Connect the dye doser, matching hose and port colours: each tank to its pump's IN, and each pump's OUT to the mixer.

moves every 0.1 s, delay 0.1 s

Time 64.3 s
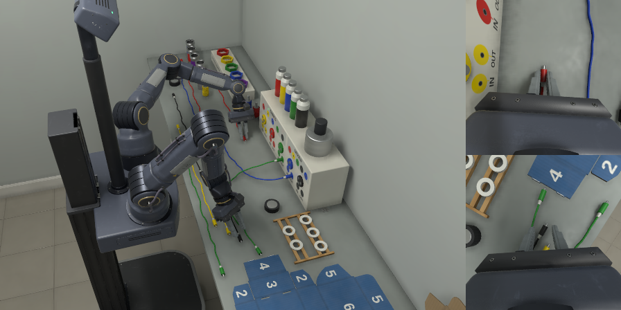C540 R506814516537588471438500421035e484690503 L512823661514588455405500470012e429747690

L500474496500493500500
L500458493500489500500e488472499
L500450489500485500500e486465497
L499448484500483500500e485461494
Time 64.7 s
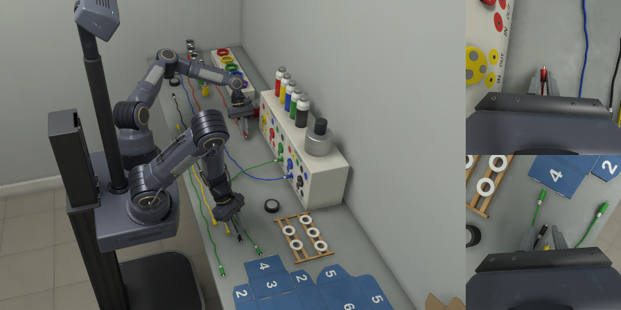C540 R506814516537588471438500422035e483690503 L512814660518588457408500461012e426740690

L498448479500482500500
L497454473499482500500
L497457468499482500500
L496465462500482500500
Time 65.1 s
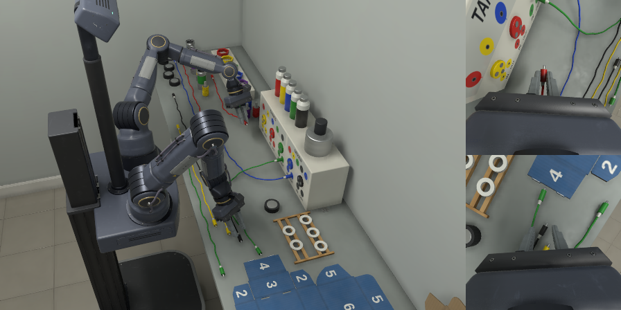C540 R506814516537588471438500421035e483690503 L511790650530588464423500436012e419717684

L496470456500482500500
L494478452500483500500
L494485451499483500500e505466471
L495492453499482500500e510471470
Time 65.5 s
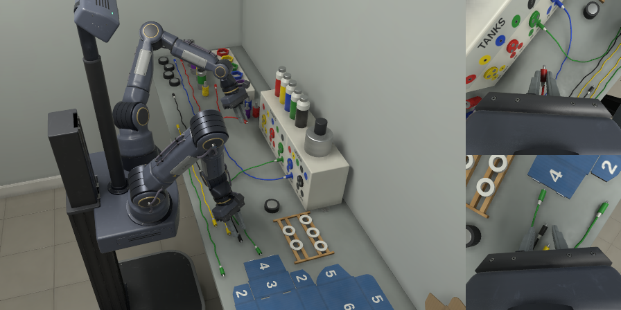C540 R506814516537588471438500421035e483690503 L510779631538588474442501418012e419699671

L497497457500482500500e515475469
L501503468500482500500
L504509479499481501500
L508517495499480502500
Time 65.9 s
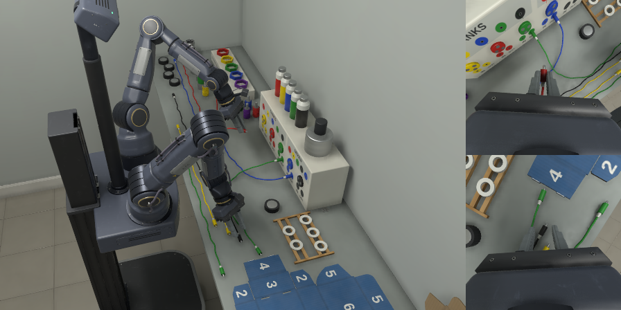C540 R506814516537588471438500421035e484690503 L510779616544588483463501407012e424692661

L512523507500481502500
L515528520500481502500
L517532529500482502500
L519535536500482501500
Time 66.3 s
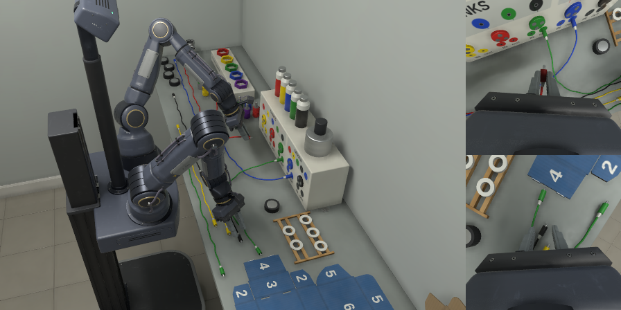C540 R506814516537588471438500421035e484690503 L515788618544590495490499401012e434692656

L519535538501484500500e525519504
L519533539501484498500e523520504
L519532538501485496500
L516526530501488497500
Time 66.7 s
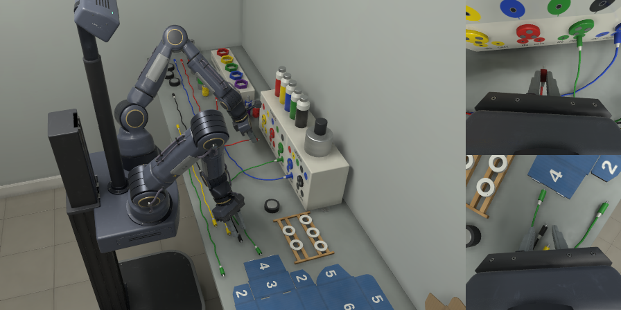C540 R506814516537588471438500421035e484690503 L523803634544590506515500401012e444699657

L514519523501491498500
L512510515500494499500
L510504507
L505500503
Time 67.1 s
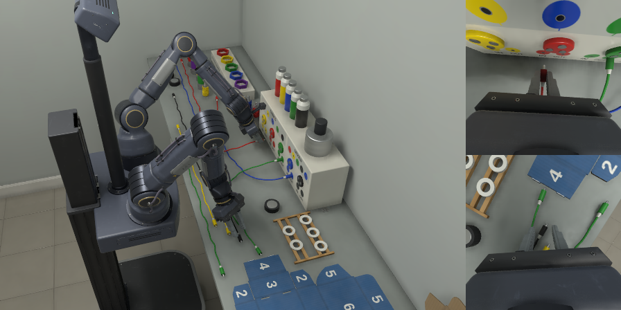C540 R506814516537588471438500421035e483690503 L531812645545588513529500404012e451706657

hold
hold
hold
hold
R499511500500498500500 L504499501
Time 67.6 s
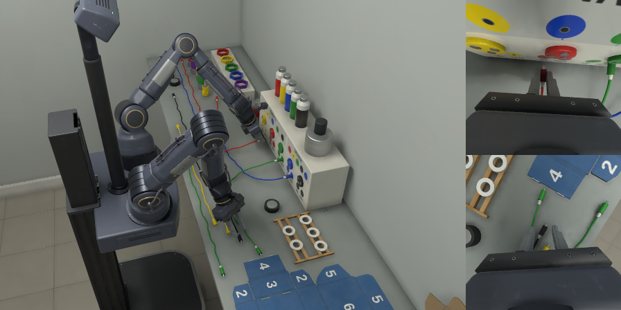C540 R506814516537588471438500421035e483690503 L531812645545588513529500404012e452707657

R498521501500497500500 L509499503
R498522501500498500500 L511499504
R498517500500499500465 L511499503501500500500
R498510500 L511499503501500499500
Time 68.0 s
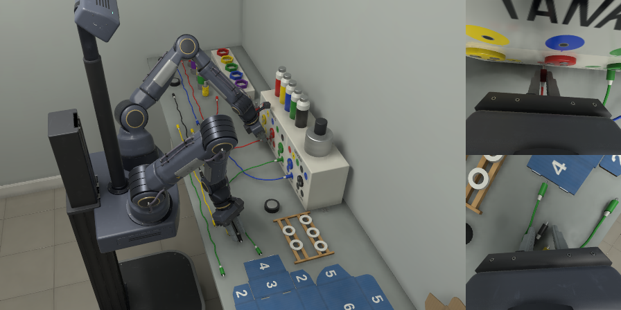C540 R506821517538588472440500420035e491697505 L535812646545588513529500404012e453708658

L512498503501500498500
L515499504501500497500
L518499505501500496500
L516498505
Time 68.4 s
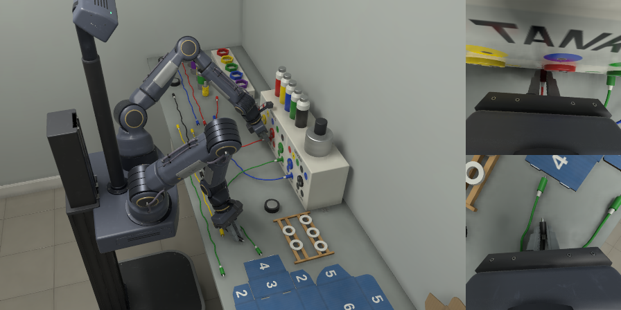C540 R505823517538588472441500419013e493699506 L537812647544589514529501404012e455710658

L513498504
L505498501500500497500
L497498499500500499500
L495498498
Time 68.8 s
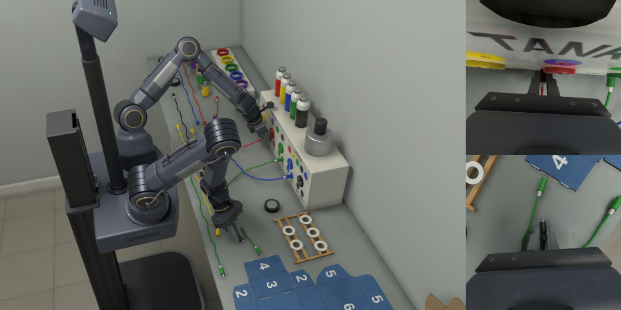C540 R505823517538588472441500419013e493699505 L538813647544589514529500404012e455710658

hold
hold
L496498498500500500512
hold
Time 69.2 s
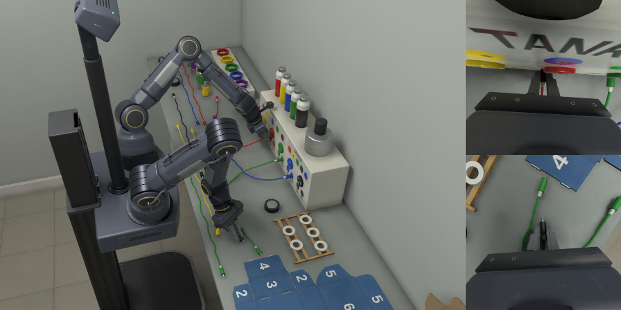C540 R506823517538588472441500420013e493699505 L538813647545588514529500404012e454709657

hold
hold
hold
hold
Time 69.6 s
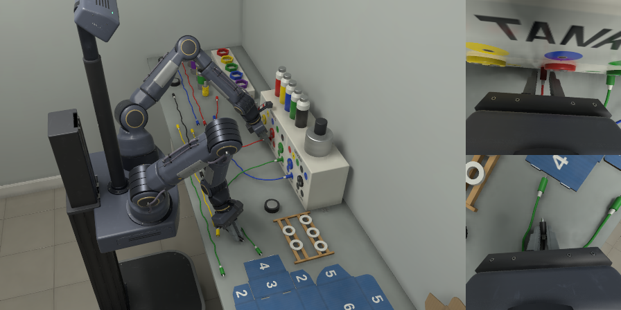C540 R506823517538588472441500419013e493699505 L536812647545588514529500404024e454709657

R501499499 L499498499
R502490501500497500500 L492490497500499500500e492494503
R504477503500493501500 L484480495500497500500e486485500
R506465507499490504500 L479476496500491501500
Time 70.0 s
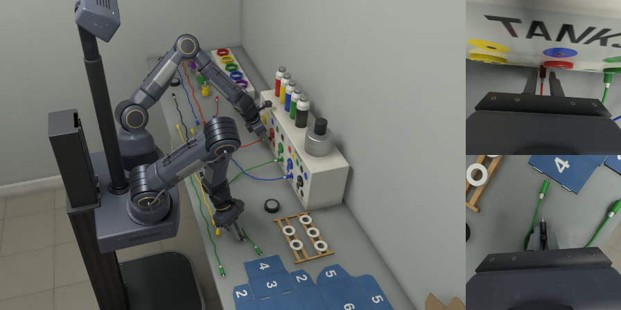C540 R507821517538588473443500418013e492697505 L535810646544588514530500405024e453708658

R511459511498487506500 L480477497500485501500
R518460519499485505500 L484483504500481501500
R525463525500483503500 L487489511500480500497
R531469529501483500500 L489494519500481500500
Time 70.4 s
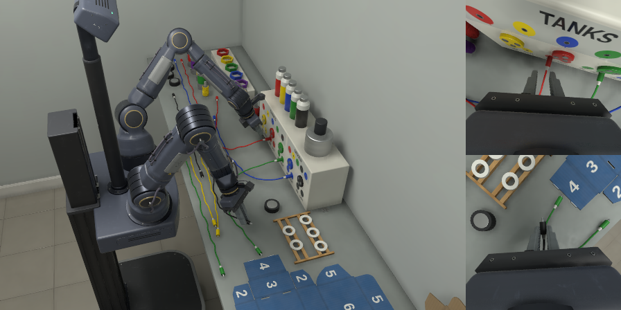C540 R513804523537590479460495408013e475684501 L527801647539589524551501414024e447700654

R534476532502483497500 L490498524500481499500
R537483535502484496500 L492501530500481499500
R538489536501485497500 L492503531500481500500
R539494536501485498500 L489505532500480500500
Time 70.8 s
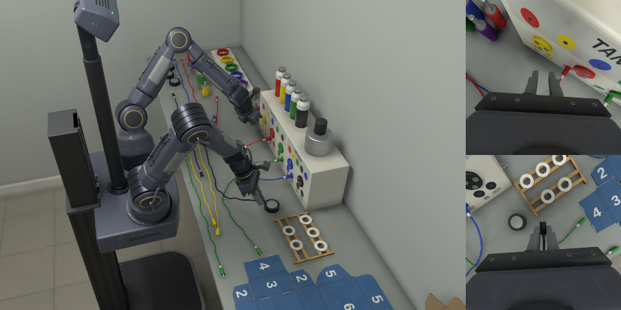C540 R528795538544590491483498401013e472683500 L523801658532589534573500431021e447698653

R538498535501485499500 L484506529501481500500
R536505533501484500500 L476505525501481500500e497501505
R536513533501483500500 L468505522500481500500
R529526525501483499500 L459505518500481500500
